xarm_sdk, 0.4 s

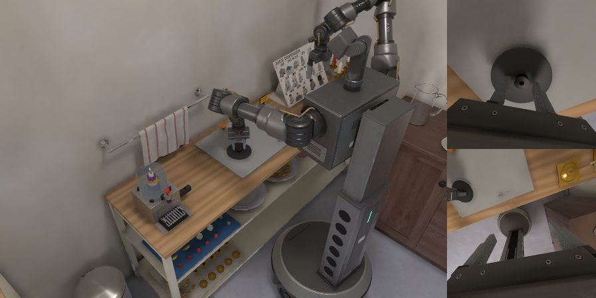R 372 -201 1175, 0 0 -100, 0 -100 0, 110. L 536 162 788, -1 0 -100, -58 -82 0, 46. Base. Camera -621 1094 2094, 61 -44 -66, -61 -79 -4
right.set_servo_cartesian([372.1, -200.5, 1174.6, -180.0, 0.0, 0.0])
right.set_gripper_position(850)
left.set_servo_cartesian([536.0, 162.0, 788.3, 179.7, 0.2, -35.2])
left.set_gripper_position(355)
base.move(0.0, 0.0, 0.0)

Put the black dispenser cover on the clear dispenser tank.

right.set_servo_cartesian([372.3, -200.1, 1174.7, -180.0, 0.0, 0.0])
left.set_servo_cartesian([536.7, 162.0, 776.3, 179.8, 0.1, -35.2])
